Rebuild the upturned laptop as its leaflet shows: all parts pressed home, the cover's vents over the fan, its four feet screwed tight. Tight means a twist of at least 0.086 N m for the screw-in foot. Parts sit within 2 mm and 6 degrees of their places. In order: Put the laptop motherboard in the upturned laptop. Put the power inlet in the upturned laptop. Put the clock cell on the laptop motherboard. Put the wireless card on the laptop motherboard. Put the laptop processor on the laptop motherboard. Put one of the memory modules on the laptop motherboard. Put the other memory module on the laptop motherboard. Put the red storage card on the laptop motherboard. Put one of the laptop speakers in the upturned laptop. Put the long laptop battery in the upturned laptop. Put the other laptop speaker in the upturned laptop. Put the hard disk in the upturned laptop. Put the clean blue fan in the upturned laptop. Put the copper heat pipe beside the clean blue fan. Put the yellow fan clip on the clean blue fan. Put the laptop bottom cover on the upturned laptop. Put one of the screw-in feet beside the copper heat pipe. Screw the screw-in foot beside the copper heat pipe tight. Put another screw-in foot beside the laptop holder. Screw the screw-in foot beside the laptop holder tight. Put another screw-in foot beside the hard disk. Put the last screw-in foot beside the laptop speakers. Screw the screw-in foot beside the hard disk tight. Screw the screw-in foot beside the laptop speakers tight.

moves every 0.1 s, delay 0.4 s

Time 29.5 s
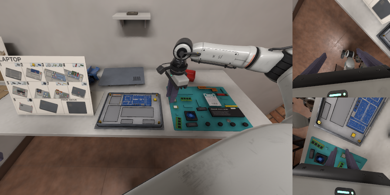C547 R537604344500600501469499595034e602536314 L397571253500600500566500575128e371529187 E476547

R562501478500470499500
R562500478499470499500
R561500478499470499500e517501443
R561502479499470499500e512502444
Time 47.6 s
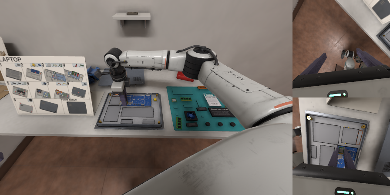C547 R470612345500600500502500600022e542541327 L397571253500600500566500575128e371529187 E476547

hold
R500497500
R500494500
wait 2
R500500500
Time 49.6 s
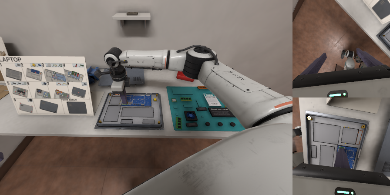C547 R470612345500600500502500600000e542541327 L397571253500600500566500575128e371529187 E476547

R500486500
hold
hold
hold
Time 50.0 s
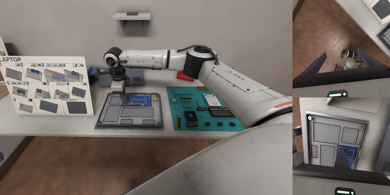C547 R470611345500600500502500600000e542540327 L397572253500600500566500575128e372529187 E476547

R515492502500494500540
R533486504500486500540
R550489506500474500540
R561496507500464500540e558495501
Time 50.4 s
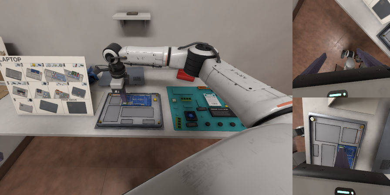C547 R470608345500600500502500600000e543539327 L397571253500600500566500575128e371529187 E476547

R565499507499459500536e561496496
R567500507499457499500
R567501507499457499500
R567501507499457499500
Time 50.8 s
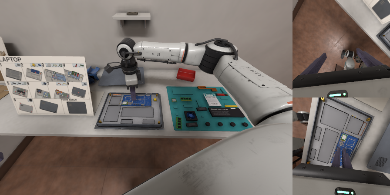C547 R486604347500600501473499596019e556537328 L397571253500600500566500575128e371529187 E476547

R567501507500457499500
R564503507500459499500
R552512505500466499500
R536519504499476499500
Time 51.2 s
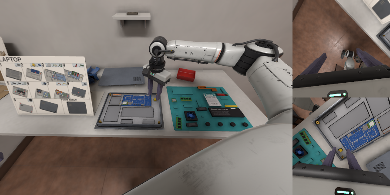C547 R515604350499600500420499561044e583536324 L397571253500600500566500575128e371529187 E476547

R519514502499487499500
R506505501
hold
hold
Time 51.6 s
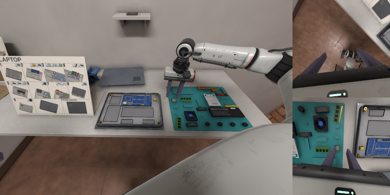C547 R540607353499600500400499510044e603537314 L397571253500600500566500575128e371529187 E476547

hold
hold
hold
R500507500500499500500
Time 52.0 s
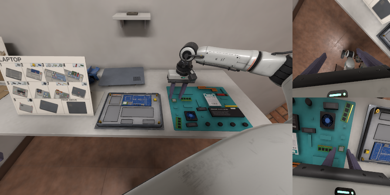C547 R543610353500600500400500502044e606538312 L397571253500600500566500575128e371529187 E476547

R500514500
R500514500
R500509500
hold
hold
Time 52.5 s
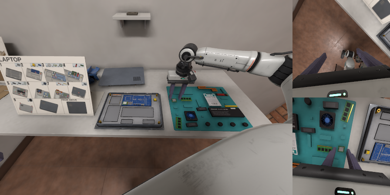C547 R543612353500600500400500502044e605538312 L397571253500600500566500575128e371529187 E476547

hold
R500500500500500500483
hold
hold
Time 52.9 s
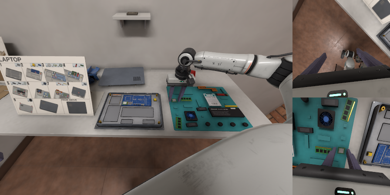C547 R543615353500600500400500502044e605540312 L397571253500600500566500575128e371529187 E476547

hold
hold
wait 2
R500500500500500500497
hold
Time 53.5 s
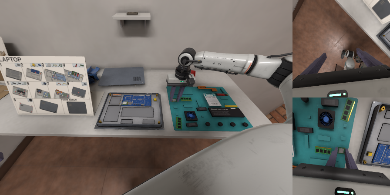C547 R543615353500600500400500502030e605540312 L397571253500600500566500575128e371529187 E476547

hold
R500494500
R498486500
R486478501
R471475501e481489515
R454482502
R443492502
R437498502
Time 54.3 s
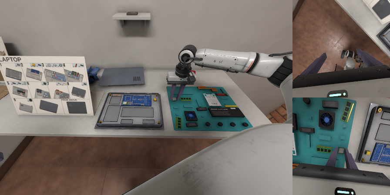C547 R542611353500600500400500502030e605539312 L397571253500600500566500575128e371529187 E476547

R436500502
R436500501
R436500502
R436501502
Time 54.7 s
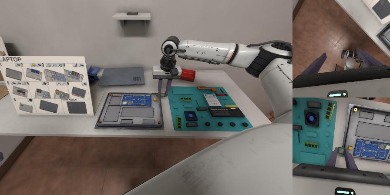C547 R521605354500600499400500502030e591536320 L397571253500600500566500575128e371529187 E476547

R438503502
R449508502
R464513502
R482514502
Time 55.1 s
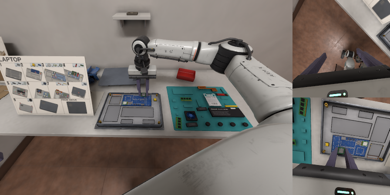C547 R493605354501600499400501502030e566536328 L397571253500600500566500575128e371529187 E476547

R495512502
R500507501
hold
R500500500
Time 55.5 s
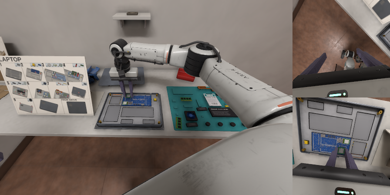C547 R473608355501600499400501502030e543538327 L397571253500600500566500575128e371529187 E476547

hold
hold
hold
hold
hold
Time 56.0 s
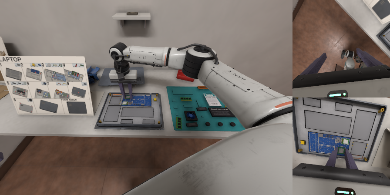C547 R473611355500600500400500502030e542540327 L397571253500600500566500575128e371529187 E476547

hold
R500501500
R500503500
R500504500
R500503499
R500502500
R500502500
R500501500
hold
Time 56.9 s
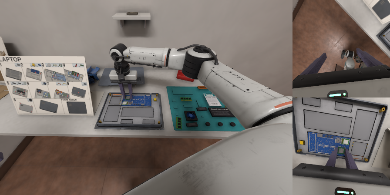C547 R473612355500600500400500502030e542540327 L397571253500600500566500575128e371529187 E476547

hold
R500500500500499500504
hold
R500499500500500500500
R500496500
R500495500
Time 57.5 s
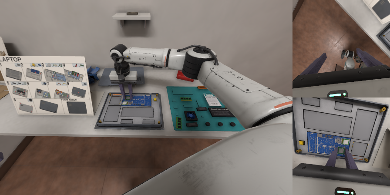C547 R473612355500600500400500502030e542541327 L397571253500600500566500575128e371529187 E476547

R500497500
R500499500
hold
hold
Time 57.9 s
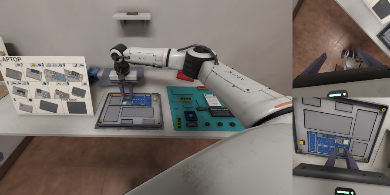C547 R473612355500600500400500501034e542540327 L397571253500600500566500575128e371529187 E476547

hold
hold
R500500500500500500474
hold
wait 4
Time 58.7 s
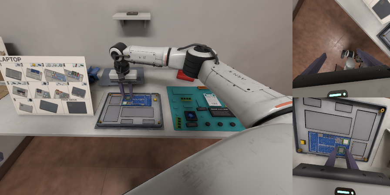C547 R473611355500600500400500501034e542540327 L397571253500600500566500575128e371529187 E476547

R500502500
R500505500
R500507500
R500507500
